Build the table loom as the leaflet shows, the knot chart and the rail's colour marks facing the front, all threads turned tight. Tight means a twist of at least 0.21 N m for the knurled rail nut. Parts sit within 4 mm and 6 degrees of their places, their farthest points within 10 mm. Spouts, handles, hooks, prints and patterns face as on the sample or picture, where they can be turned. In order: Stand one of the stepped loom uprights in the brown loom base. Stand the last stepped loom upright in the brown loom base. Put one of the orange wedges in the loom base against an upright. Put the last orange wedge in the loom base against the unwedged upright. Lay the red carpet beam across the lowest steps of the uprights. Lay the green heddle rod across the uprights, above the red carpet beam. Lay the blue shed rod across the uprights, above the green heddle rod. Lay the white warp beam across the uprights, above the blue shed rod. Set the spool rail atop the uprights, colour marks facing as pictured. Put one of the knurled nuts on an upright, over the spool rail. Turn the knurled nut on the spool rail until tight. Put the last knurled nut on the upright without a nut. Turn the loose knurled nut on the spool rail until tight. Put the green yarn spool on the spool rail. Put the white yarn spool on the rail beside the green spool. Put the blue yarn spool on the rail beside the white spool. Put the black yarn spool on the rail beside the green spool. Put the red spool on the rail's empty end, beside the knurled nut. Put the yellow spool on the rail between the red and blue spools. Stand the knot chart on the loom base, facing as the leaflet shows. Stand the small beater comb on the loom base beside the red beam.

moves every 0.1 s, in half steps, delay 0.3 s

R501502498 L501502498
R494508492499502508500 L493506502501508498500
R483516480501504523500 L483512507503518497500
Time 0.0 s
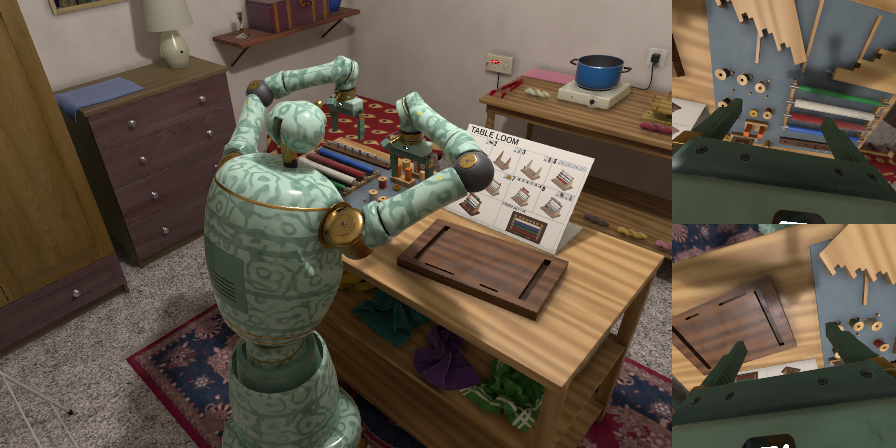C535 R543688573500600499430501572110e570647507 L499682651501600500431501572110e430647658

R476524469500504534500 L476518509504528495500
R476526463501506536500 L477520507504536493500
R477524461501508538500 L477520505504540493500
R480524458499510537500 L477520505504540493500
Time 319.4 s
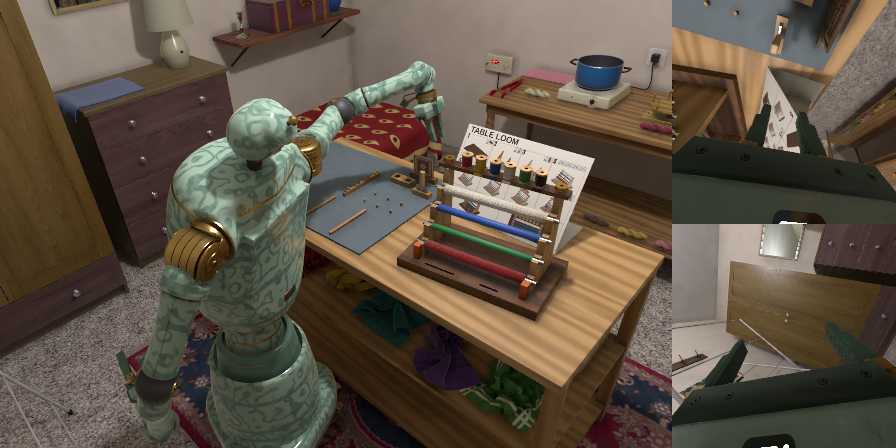C535 R335775501448459575509584553110e384733440 L574693655526594476568500574036e494664652

L486556565502502501500
L492546539
L496534520
L498520508
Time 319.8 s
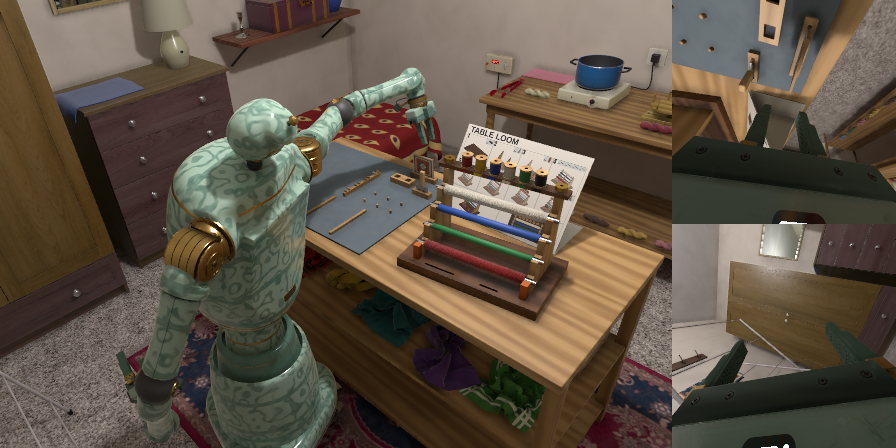C535 R335775501448459575510584553110e384733440 L570704674526593475569500572036e494665652

hold
hold
hold
L500502500
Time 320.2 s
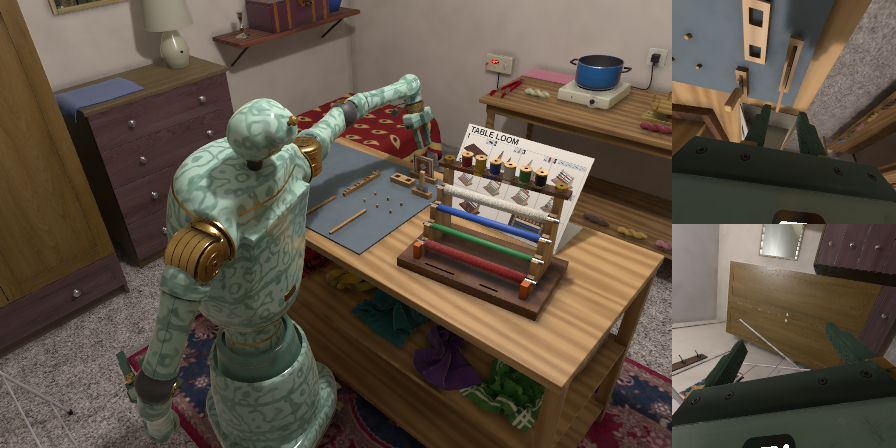C535 R335775501448459575510584553110e384733440 L569711680525594476570500572036e497666651

L500506500
L501524498
L499544497
L498554499
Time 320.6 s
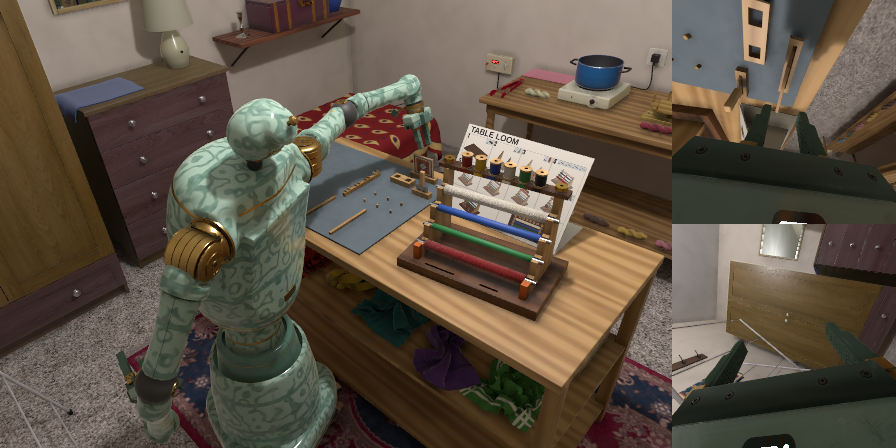C535 R335775501448459575510584553110e384733440 L569711680525594476570500572036e497666651

L499552502
L500542500
L500530500
L498518499
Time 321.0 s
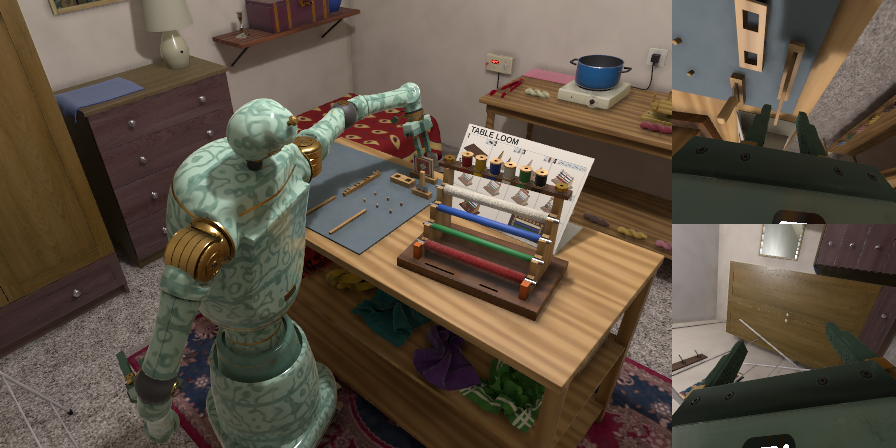C535 R335775501448459575510584553110e384733440 L569720679525594476570500572036e497667651

hold
L500504500
hold
L500504500500500500464
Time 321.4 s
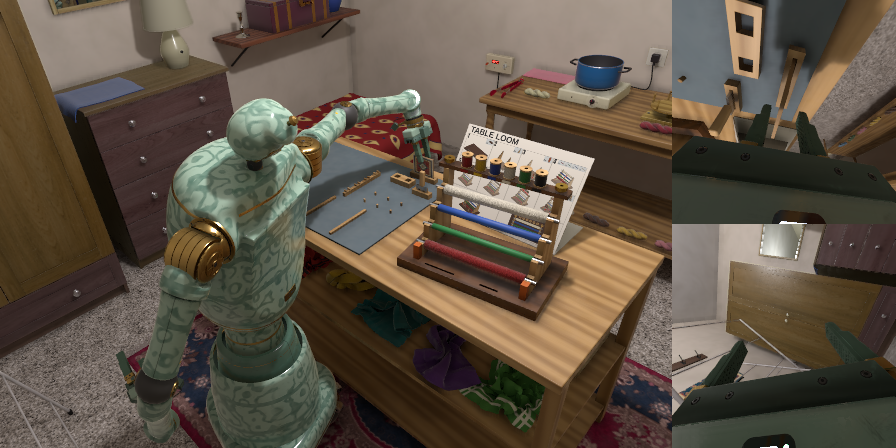C535 R335775501448459575510584553110e384733440 L569725679525594476570500572036e497667650

hold
L500502500
hold
hold
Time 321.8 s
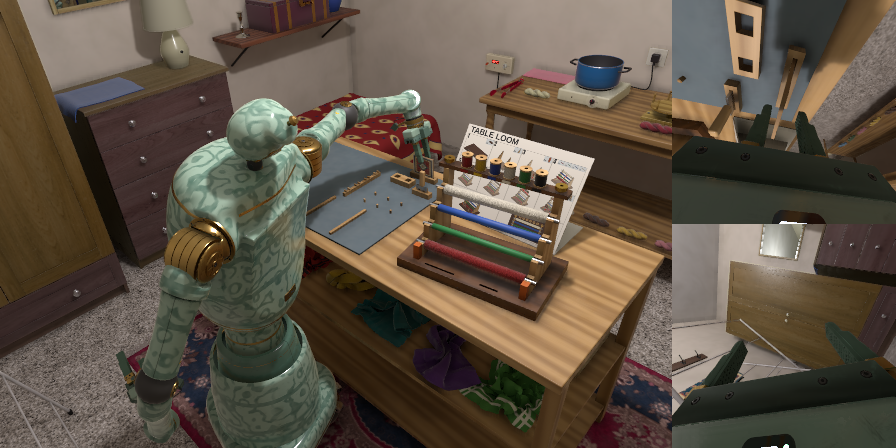C535 R335775501448459575510584553110e384733440 L569725679525594476570500572019e497667650

hold
L500488500
L500474500
L498466499
L498466499
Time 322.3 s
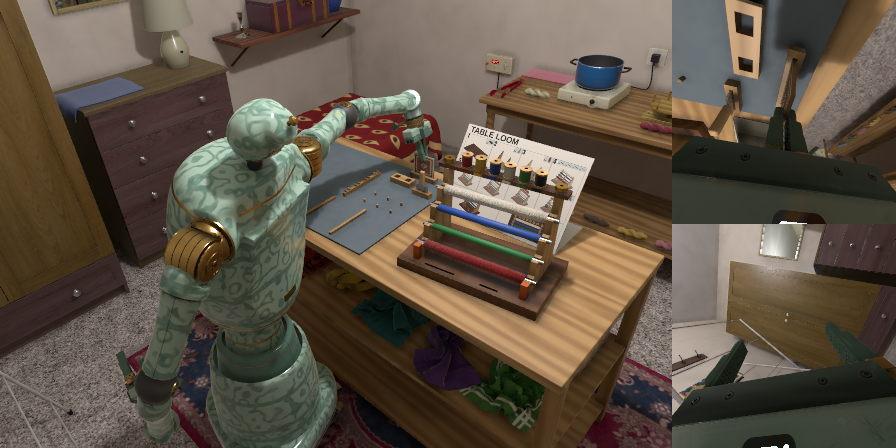C535 R335775501448459575510584553110e384733440 L569725679525594476570500572005e497667650

L499460497
L495454494
L488452486e474498509
L480452477
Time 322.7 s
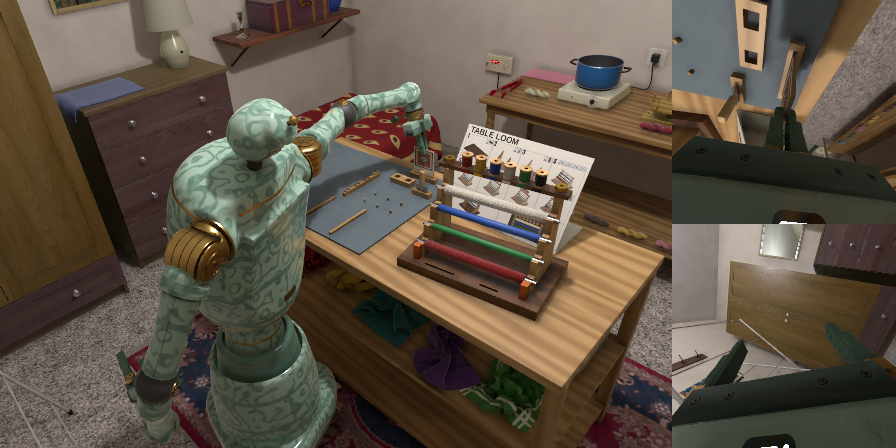C535 R335775501448459575510584553110e384733440 L569717679525594476570500572005e496666651

L472452464
L465454451498498499500
L459454437
L455456425
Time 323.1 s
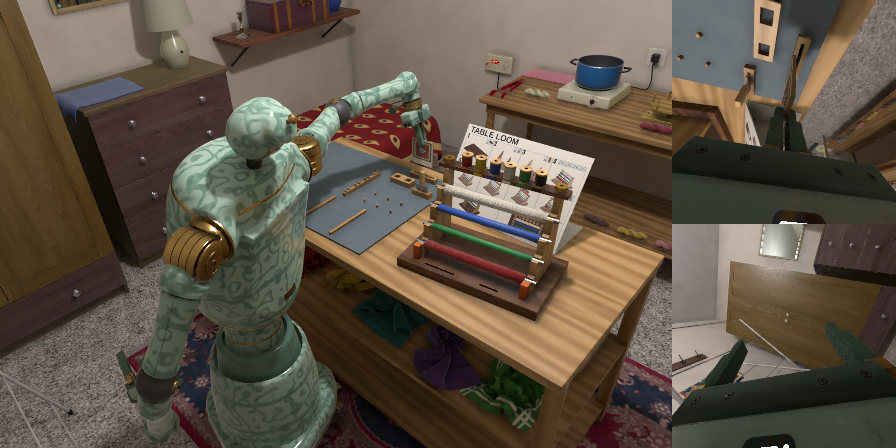C535 R335775501448459575510584553110e384733441 L566706676525594477569499572005e491666653

L452462412497500501500
L451466403497498501500
L455470398e449486501
L458474392e463486499
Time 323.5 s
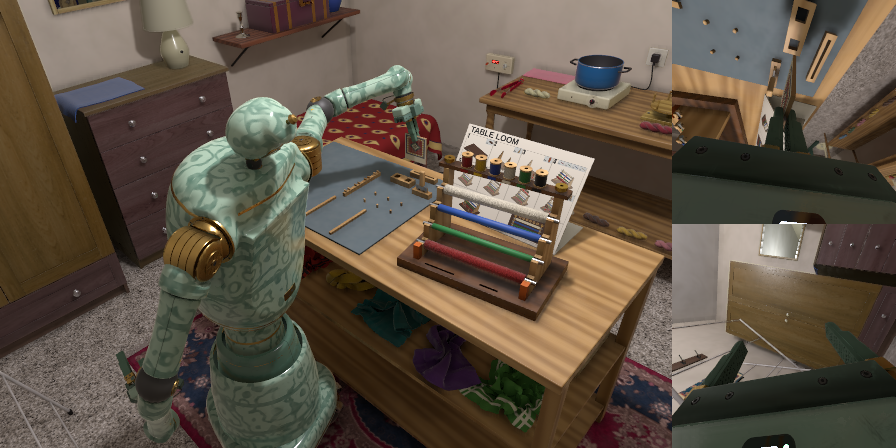C535 R335775501448459575510584553110e384733441 L557696662526594477568498573005e478664656

L464480388497500501500e473484498
L469484387497498501500e484478497
L473486387e499478497
L478490384497498501500e513478498
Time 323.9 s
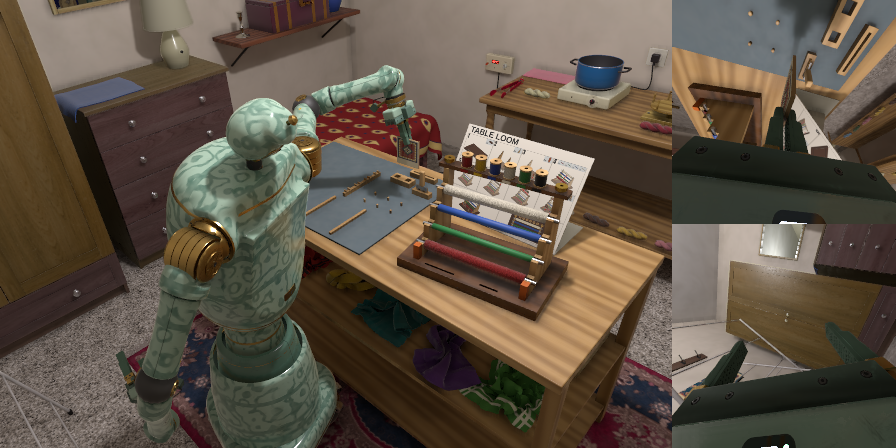C535 R335775501448459575510584553110e384733441 L548690641527594478567498574005e466662656

L485494382e530478499
L489498381e547480498
L496500381497500501500e566484496
L500504380497498501500
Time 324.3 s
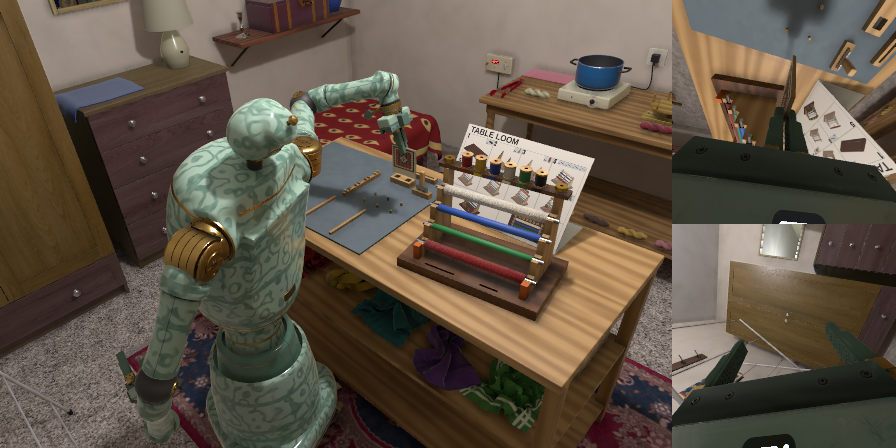C535 R335775501448459575510584553110e384733441 L543686618527594479566498576005e464658656

L509508379
L513512380497498501500
L518516384
L522520385497498501500
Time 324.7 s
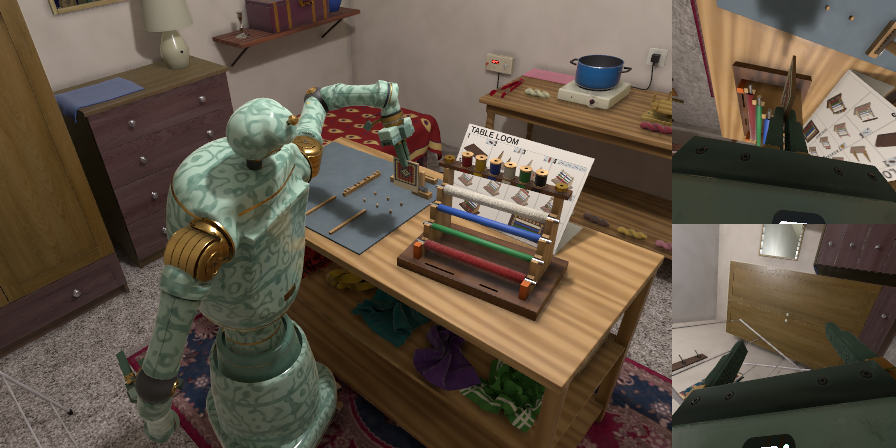C535 R335775501448459575510584553110e384733441 L543685594528594479564498576005e477655655

L527526389e651582420
L531530395e631574405
L535534404500498500500
L534540412
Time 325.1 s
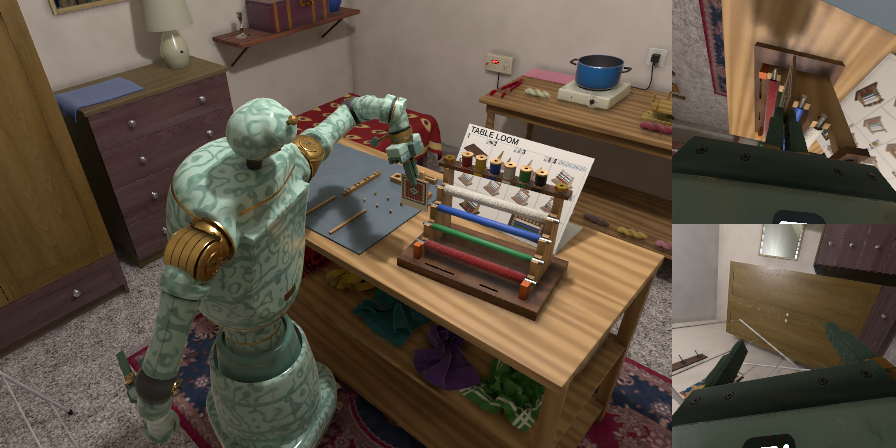C535 R335775501448459575510584553110e384733441 L547688570527594479564499577005e505662647

L532546426499498497500
L530550438499498497500
L526552452
L523554461500498500500
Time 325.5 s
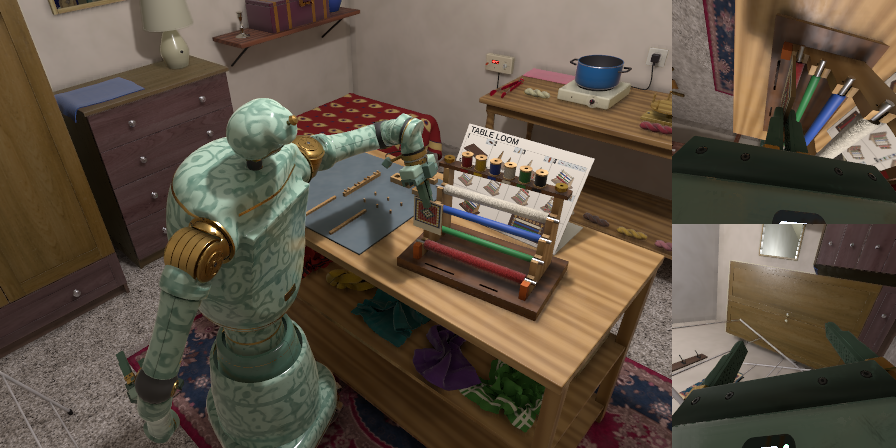C535 R335775501448459575510584553110e384733441 L555695550527594479563499578005e527676628

L517558474
L512558483e498536485
L507550492
L503536497
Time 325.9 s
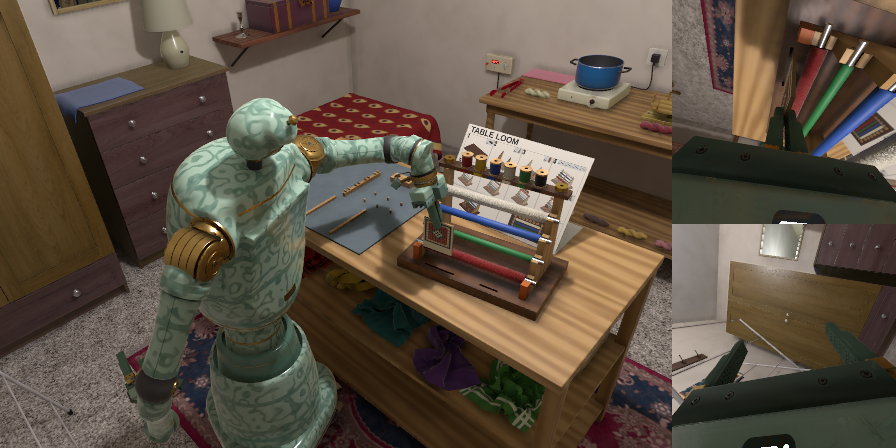C535 R335775501448459575510584553110e384733441 L560705540528594480562499579005e533684617

L500520500
hold
L499504502
hold
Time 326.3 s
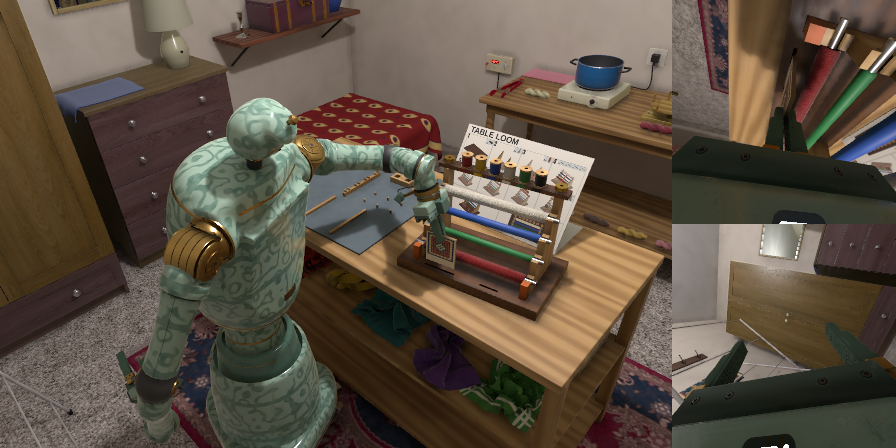C535 R335775501448459575510584553110e384733441 L561714538528594480562499579005e532691615

L500504500
L504512499506500508500
L508522496512500514500
L506524495511500512500
L503518499
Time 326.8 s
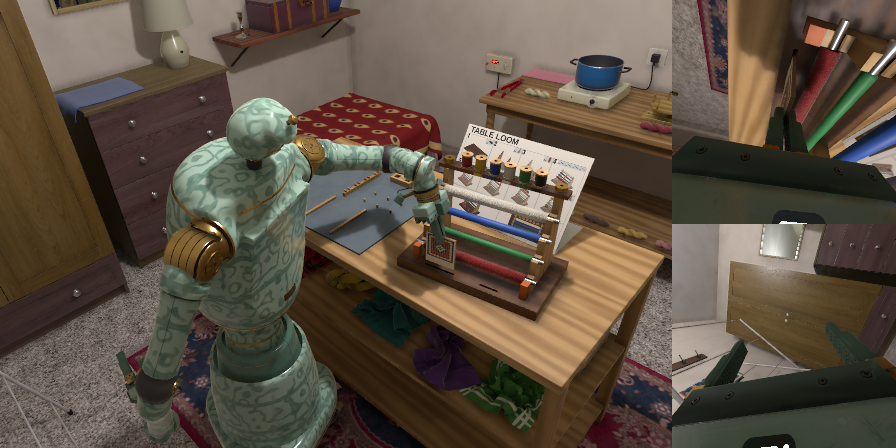C535 R335775501448459575510584553110e384733441 L561714538528594480562499579005e532691615

L502514501
L502514501497500497500
L500514500495500494500
L497512503494500492500
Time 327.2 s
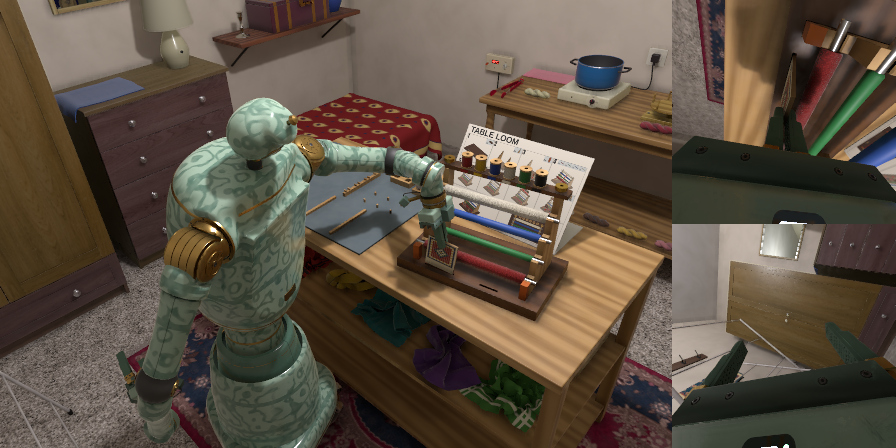C535 R335775501448459575510584553110e384733441 L563718538521597485562498579005e534691611

L497508503
hold
hold
hold
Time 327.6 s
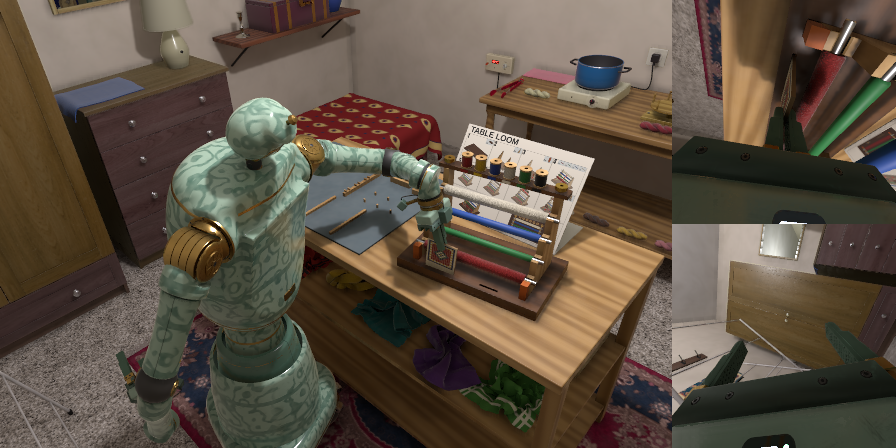C535 R335775501448459575510584553110e384733441 L562720538525595483561498579005e532693613

L497510503495500494500
L494518505494500492500
L494522505495500494500
L497520503
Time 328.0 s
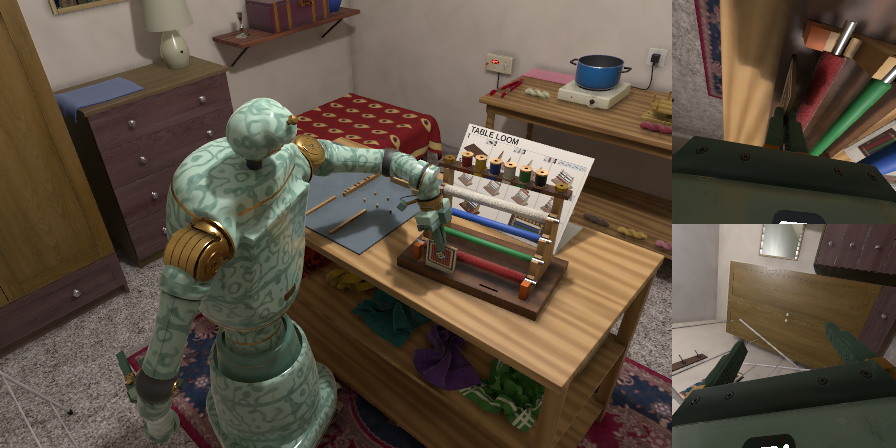C535 R335775501448459575510584553110e384733441 L562721538525595482561498579005e532694614

L499514502
hold
hold
L500504500500500500510
